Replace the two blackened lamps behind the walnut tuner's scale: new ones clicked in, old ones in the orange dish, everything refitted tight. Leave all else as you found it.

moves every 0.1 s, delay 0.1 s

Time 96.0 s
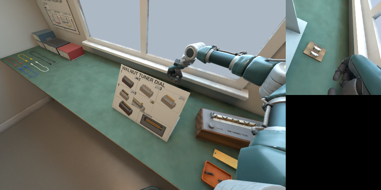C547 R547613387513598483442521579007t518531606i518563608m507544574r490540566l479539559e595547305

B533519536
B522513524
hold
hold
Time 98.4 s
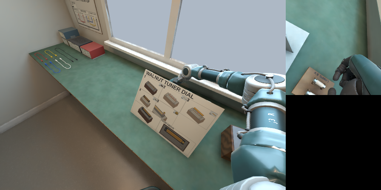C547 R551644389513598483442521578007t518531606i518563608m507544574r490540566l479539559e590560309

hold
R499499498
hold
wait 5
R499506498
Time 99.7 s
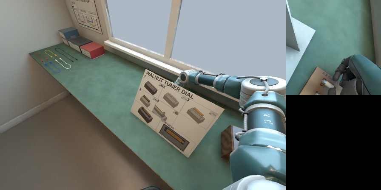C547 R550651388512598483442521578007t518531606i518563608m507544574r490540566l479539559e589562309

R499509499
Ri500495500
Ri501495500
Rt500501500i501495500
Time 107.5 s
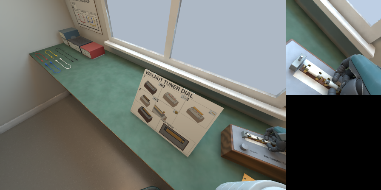C547 R637629298500600500541500591009t517529607i518562608m507544565r490542558l478541552e609560198

Rm499500506r500499503l500499504
R498496501m499501504r500500502
R497489502m500501503r500500502l500500502
R493480509500498500500r500500502
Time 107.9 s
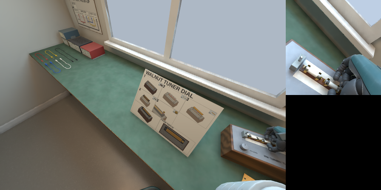C547 R637628298500600500541500591010t517529607i518564608m506543573r490541562l478539557e609560198

R486473520500495500500r500500502e508494513
R484475522499495501500m500500501r500500502l500500501e509496514
R490486514e506497509
Rr500499501l501500501
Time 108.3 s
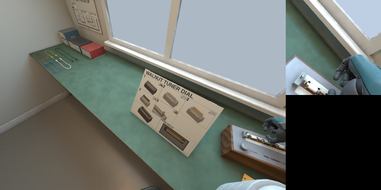C547 R633619304499600499536501593010t517529607i518564608m507543574r490541565l478539559e611557201

Rr500499501
hold
hold
hold
Re502494503
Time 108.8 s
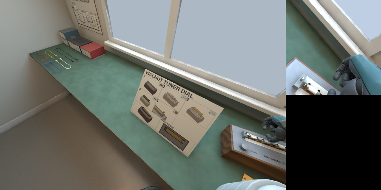C547 R633619305499600499536501593010t517529607i518564608m506543574r490540566l479539559e611557202

hold
Re504470509
Re504458512
R498499501500500499500e503458513
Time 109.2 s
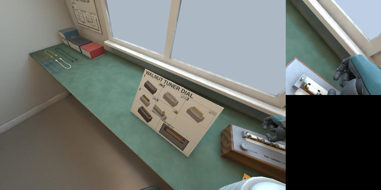C547 R633619305499600499536501593010t517529607i518564608m506543574r490540566l479539559e611553203

R498500501e501467512
Re501468515
Re500468516
Re500471519
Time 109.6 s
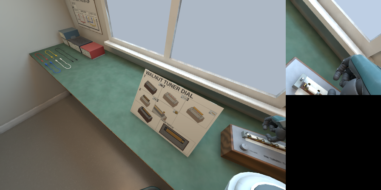C547 R633619305500600499536501593010t517529607i518564608m506543574r490540566l479539559e612536208

Re499472520
Re498472521
Re498477519
hold
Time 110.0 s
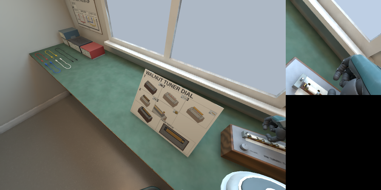C547 R633618305500600499536501593010t517529607i518564608m506543574r490540566l479539559e611524214

hold
hold
hold
Re500492509
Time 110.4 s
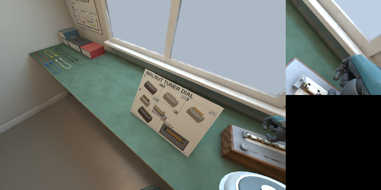C547 R633618305500600499536501593010t517529607i518564608m506543574r490540566l479539559e611521217

Re498483518
Re496476525
R498500501e496479525
Re497483523
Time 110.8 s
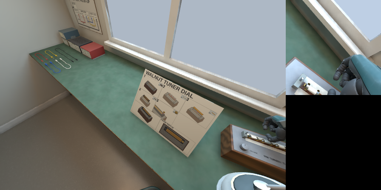C547 R633618305500600499536501593010t517529607i518564608m506543574r490540566l479539559e610516222

Re497487519
hold
hold
hold
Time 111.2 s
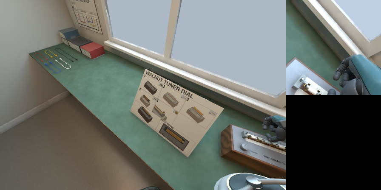C547 R633618305500600499536501593010t517529607i518564608m506543574r490540566l479539559e608510227

R490491513500496500500
R481483527499493500500
R473484540498490500500e479465571
R468493546498487500500e480479571
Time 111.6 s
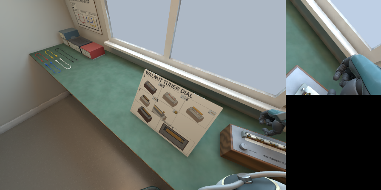C547 R629614312500600498530502595010t517529607i518564608m506543574r490540566l479539559e605503237

R467501548497485500500e481490571
R469504549497484500500
R469505549497484500500
R468505549498483500500
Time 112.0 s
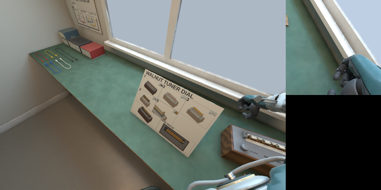C547 R616614331500600494510506599010t517529607i518564608m506543574r490540566l479539559e596497264

R468504548498483500500
R468504548497484500500e476514549
R468505547497484500500e482517540
R467507546498484500500e488521534
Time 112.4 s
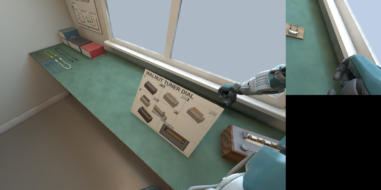C547 R604617350502599489487511599010t517529607i518564608m506543574r490540566l479539559e585499287

R464512541498485500500e492524530
R460517537498485499500e494526528
R458520533497486499500e493528527
R458521533498486499500e491530528
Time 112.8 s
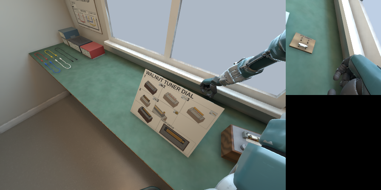C547 R589622367505599486466515593010t517529607i518564608m506543574r490540566l479539559e580507299

R457522532498486499500e489533528
R457523531498486498500e488535527
R458524526498488498500e490535523
R459524519499491499500
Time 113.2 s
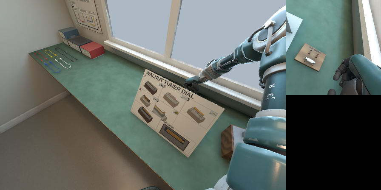C547 R572632379511598483449520584010t517529607i518564608m506543574r490540566l479539559e575519310

R462524511500494500500
R464523503501496500500
R472518497e483512511
R482511494501499500500e488505506
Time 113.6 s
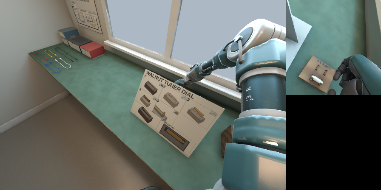C547 R558642383513598483443521579010t517529607i518564608m506543574r490540566l479539559e568529317

R491505494
R496501496
hold
hold
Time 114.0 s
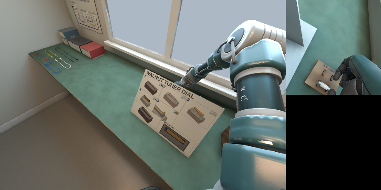C547 R555644382513598483442521579010t517529607i518564608m506543574r490540566l479539559e565529319

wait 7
R499496497500499500500
R499494495
R499495495500499501500
hold
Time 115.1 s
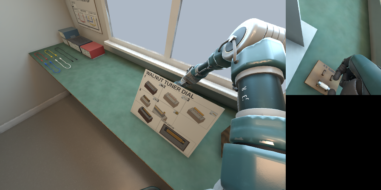C547 R554643382513598484442521578010t517529607i518564608m506543574r490540566l479539559e566528318

hold
hold
hold
hold
hold
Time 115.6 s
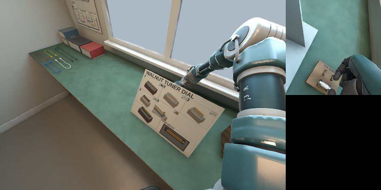C547 R554643381512598483441520578010t517529607i518564608m506543574r490540566l479539559e566528318

R500498497
hold
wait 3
R500503498e502507500
R500511498e502515500
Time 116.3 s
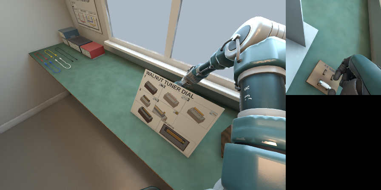C547 R555643381512598483441520578010t517529607i518564608m506543574r490540566l479539559e567528318

R500519498e501523501
R499522499e500526501
R499521499e500524501
R499514499e500519501
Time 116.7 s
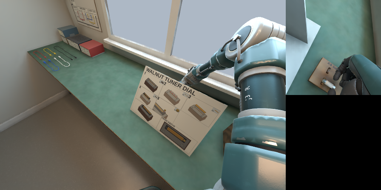C547 R555643381512598483441521578010t517529607i518564608m506543574r490540566l479539559e567528318

Re500510501
hold
hold
hold
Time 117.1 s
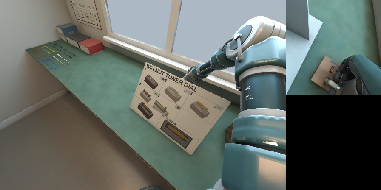C547 R555642381512598483441520578010t517529607i518564608m506543574r490540566l479539559e567527318

hold
R499502500500500499500
R499504501t500503500i500497500
R499504501t500505500i500495500e501508502
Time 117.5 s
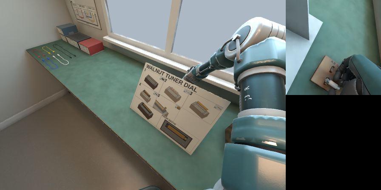C547 R555643381513598483441521578010t517529607i518564608m506543574r490540566l479539559e567528318

Re504506500
Ri500495500
Rt500502500i500495500
Ri500495500
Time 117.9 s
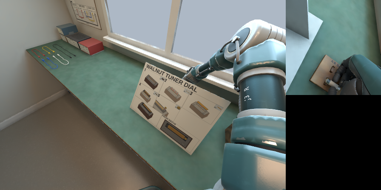C547 R555644381513598483441521578002t517534607i518559608m506543574r490540566l479539559e567529318

Rt501502500i501495500
Rt500499499i500498499
Rt501502498i501497497m500500498r500501498l500500499
Rt501505497i501495496m500500497r500500497l500500497
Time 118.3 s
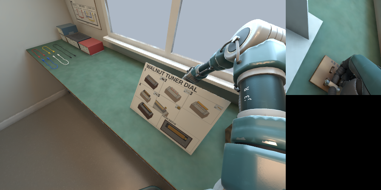C547 R555644381513598483441521578001t517534607i519556609m506543574r490540566l479539559e567529318

Rt501506497m500500497
Rt500506497i501495497m500500497r500500497l501500497
Ri501494498m500500497r500500497
Rm500500497l500500498
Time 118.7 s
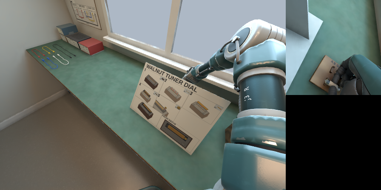C547 R555644381513598483441521578000t518535605i519555607m507544570r491540562l479540556e567529318

Rm500500497r500500497l500500498
Ri501494497m500500497l500500498
R499497499
R499493498m500500497r499501498l500501498
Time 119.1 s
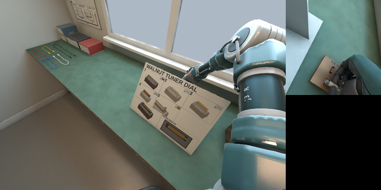C547 R555644381513598483441521578000t517535606i519554608m507544566r491540559l479540553e567529318

R503486499e506495496
R510478500501501500500e513491491
R521469501501503500500m500501498r500501499l500501499e521488486
R531462500501505501500e524485482
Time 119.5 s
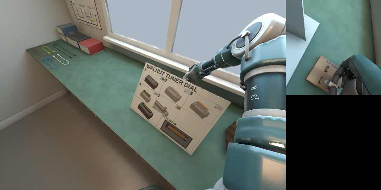C547 R557638382513598484442520579000t517535606i519554608m507544564r490541557l479541552e570526316

R538460495501507501500e525481478
R541464486502509501500r500501499
R541468476503511501500
R541471469503513501500
